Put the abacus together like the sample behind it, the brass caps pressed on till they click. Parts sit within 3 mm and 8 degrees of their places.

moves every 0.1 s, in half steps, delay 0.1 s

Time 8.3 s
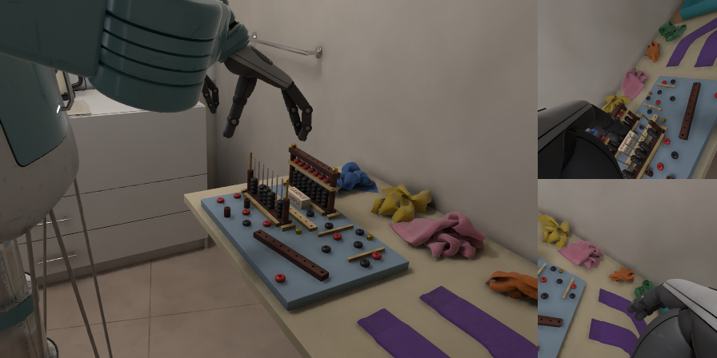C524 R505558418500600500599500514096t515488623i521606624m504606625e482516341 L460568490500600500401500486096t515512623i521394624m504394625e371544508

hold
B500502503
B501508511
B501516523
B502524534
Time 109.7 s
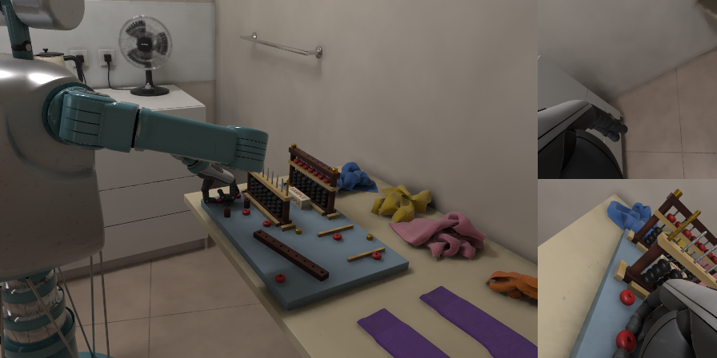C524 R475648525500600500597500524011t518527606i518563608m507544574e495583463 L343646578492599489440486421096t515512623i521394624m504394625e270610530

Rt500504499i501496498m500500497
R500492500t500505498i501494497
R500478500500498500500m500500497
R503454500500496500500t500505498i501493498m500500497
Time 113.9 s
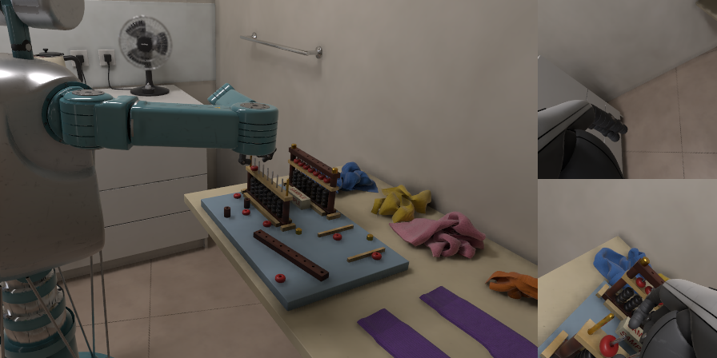C524 R501617532500600500587500548021t517521607i517572608m507543569e500566449 L343646578492599489440486421096t515512623i521394624m504394625e270610530

R569472432i500499500
R574486428
R576494427
R575500425t500501500
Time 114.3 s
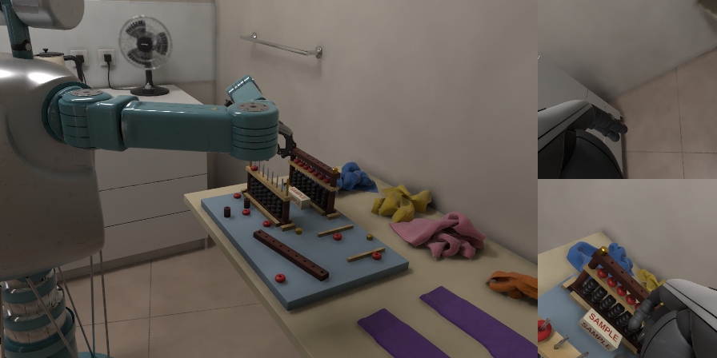C524 R517610517500600500587500549021t517521607i517572608m507544574e499563429 L343646578492599489440486421096t515512623i521394624m504394625e270610530

R575502425
R575506425
R575512425
R574524428
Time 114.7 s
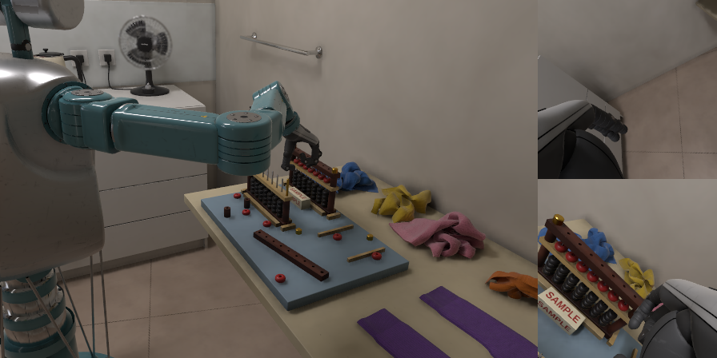C524 R531611503499600500587500549021t517522607i517572608m507544574e496564419 L343646578492599489440486421096t515512623i521394624m504394625e270610530

R569534432
R563550436
R556564444
R543580457
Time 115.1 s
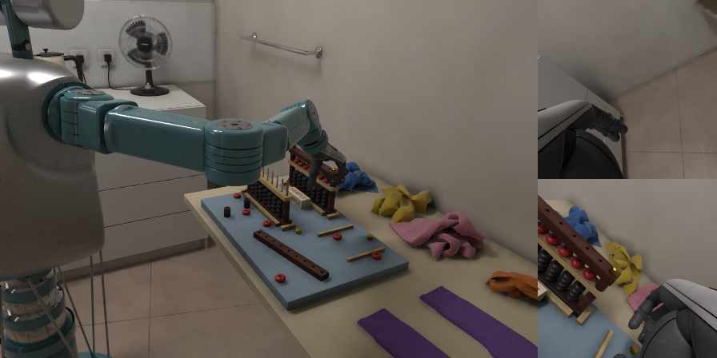C524 R545618488499600500587501549021t517522607i517572608m507544574e493565411 L343646578492599489440486421096t515512623i521394624m504394625e270610530

R532588470
R519580482
R509568491
R503548498e505504511
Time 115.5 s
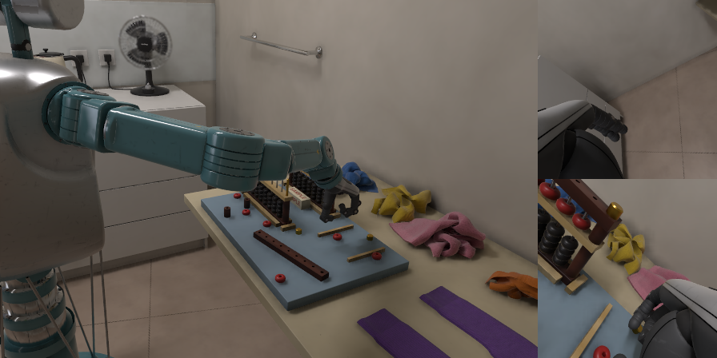C524 R553635481499600500587501548021t517522607i517572608m507544574e493568411 L343646578492599489440486421096t515512623i521394624m504394625e270610530

R502532499
R500514500
hold
hold
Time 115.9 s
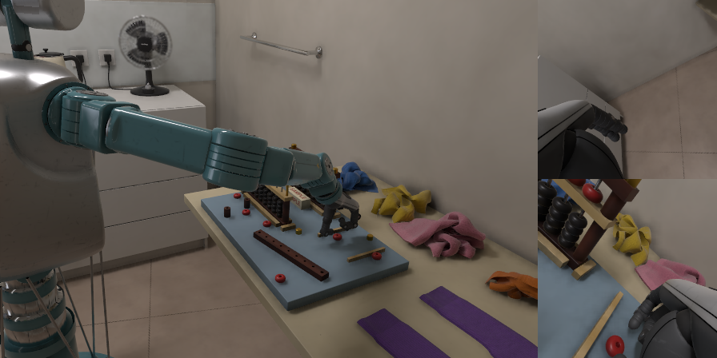C524 R553643481500600500587500548021t517522607i517572608m507544574e493569413 L343646578492599489440486421096t515512623i521394624m504394625e270610530

hold
R501510502t501505500i501494500
R500522500t501511500i501490500
R500524500t500502499i500498499
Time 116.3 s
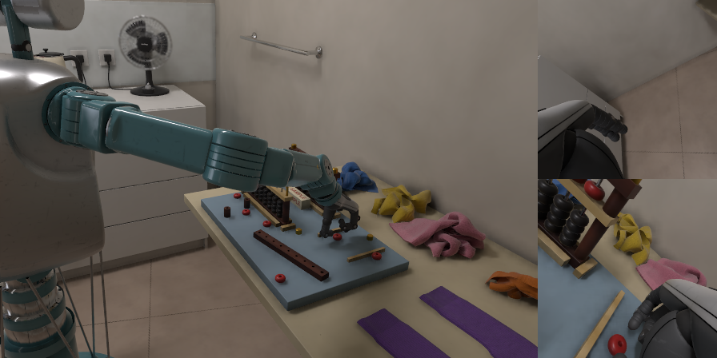C524 R553644481500600500587500548017t517524607i517569608m507544574e494569413 L343646578492599489440486421096t515512623i521394624m504394625e270610530

R500520500t500499500i500499500
Rt500499500i501497500
R500504500
Rt500504500
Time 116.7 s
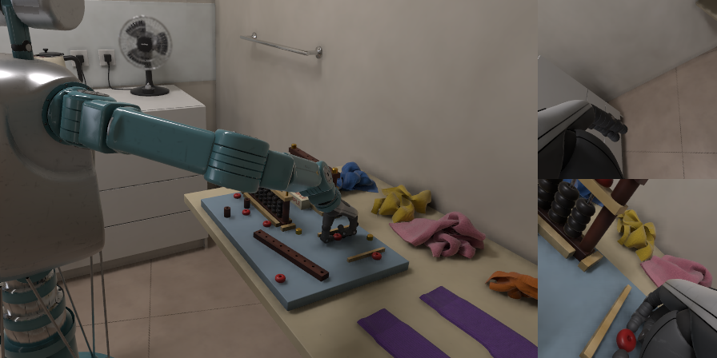C524 R553648481500600500587500548012t517527607i518564608m507544574e494570414 L343646578492599489440486421096t515512623i521394624m504394625e270610530

Rt500501500i500499500
Rt500503499i500498499
R500498500t500504498i500496498m500500497
R500484500t501506497i501494497
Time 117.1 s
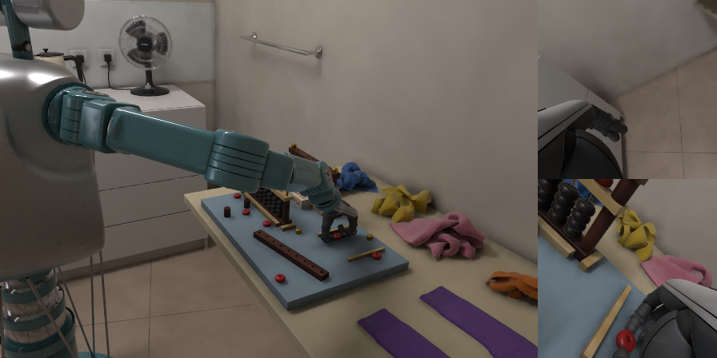C524 R553648481500600500587500548010t517528607i518563608m507544574e494570414 L343646578492599489440486421096t515512623i521394624m504394625e270610530

R498462501m500500497
R492434506t501505498i501493497m500500497
R485412513m500500497
R475404523m500500497
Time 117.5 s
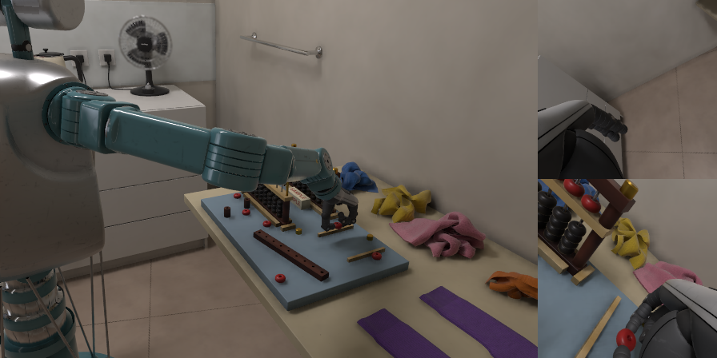C524 R552637482500600500588500548008t518530606i518563608m507544570e493568412 L343646578492599489440486421096t515512623i521394624m504394625e270610530

R464406535500500500500m500500497
R450418547
R440432557m500500497
R431446566
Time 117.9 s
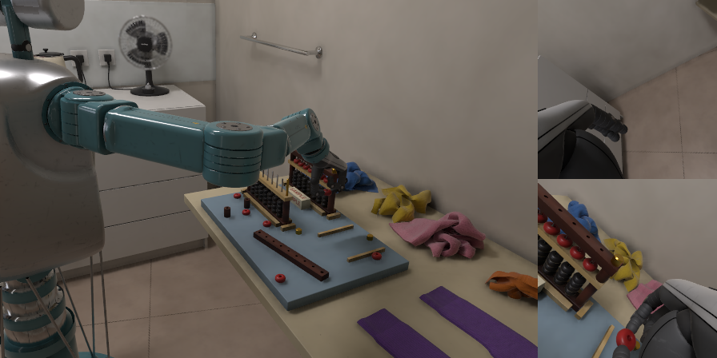C524 R543619490500600500588500548008t518530606i518563608m507544566e493565410 L343646578492599489440486421096t515512623i521394624m504394625e270610530

R428458571t499504498m500500497e517488537
R422472573
R420480574
R421486575
